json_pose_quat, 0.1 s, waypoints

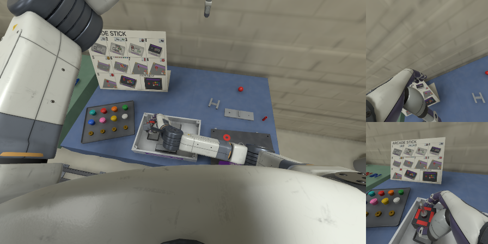R 429 141 116, 13 62 -77, 98 -17 3, 51, tips 15 13 124, 23 78 125, 6 79 126, -10 42 56, -22 41 51. L 620 -94 542, 0 0 -100, -100 0 0, 96, tips 15 12 123, 21 -106 124, 4 -106 125, -13 -107 122, -28 -104 102. Base. Head -3 62. Camera 114 -3 729, 47 -2 -88, -5 -100 0
{"right": {"position": [0.429, 0.141, 0.116], "rotation": [0.206, -0.717, -0.609, -0.268], "gripper": 0.051, "thumb": [0.015, 0.013, 0.124], "index": [0.023, 0.078, 0.125], "middle": [0.006, 0.079, 0.126], "ring": [-0.010, 0.042, 0.056], "little": [-0.022, 0.041, 0.051]}, "left": {"position": [0.620, -0.094, 0.542], "rotation": [0.001, 0.708, -0.707, 0.000], "gripper": 0.096, "thumb": [0.015, 0.012, 0.123], "index": [0.021, -0.106, 0.124], "middle": [0.004, -0.106, 0.125], "ring": [-0.013, -0.107, 0.122], "little": [-0.028, -0.104, 0.102]}, "base": [0.000, 0.000, 0.000], "head": [-0.050, 1.080]}

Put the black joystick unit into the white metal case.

{"right": {"position": [0.419, 0.146, 0.073], "rotation": [0.235, -0.718, -0.587, -0.291], "gripper": 0.037, "thumb": [0.016, 0.035, 0.120], "index": [0.022, 0.067, 0.123], "middle": [0.006, 0.067, 0.122], "ring": [-0.010, 0.041, 0.057], "little": [-0.021, 0.041, 0.052]}, "head": [-0.056, 1.079]}
